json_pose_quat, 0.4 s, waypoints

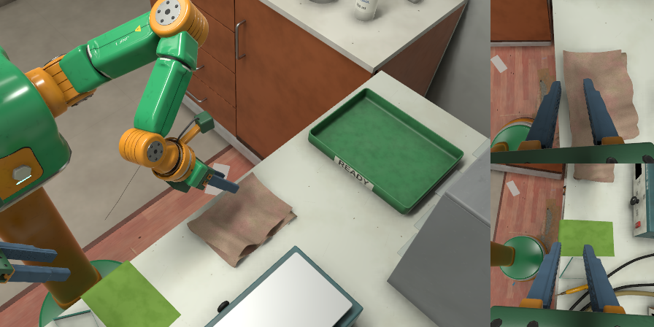R 304 -6 159, 8 53 -84, 100 -1 8, 30. L 315 313 63, 14 56 -82, 99 0 17, 30. Camera 698 4 802, -43 40 -81, 68 73 1
{"right": {"position": [0.304, -0.006, 0.159], "rotation": [0.166, -0.675, -0.683, -0.225], "gripper": 0.030}, "left": {"position": [0.315, 0.313, 0.063], "rotation": [0.149, -0.656, -0.692, -0.263], "gripper": 0.030}}

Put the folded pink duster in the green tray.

{"left": {"position": [0.311, 0.324, 0.022], "rotation": [0.166, -0.657, -0.687, -0.262], "gripper": 0.020}}
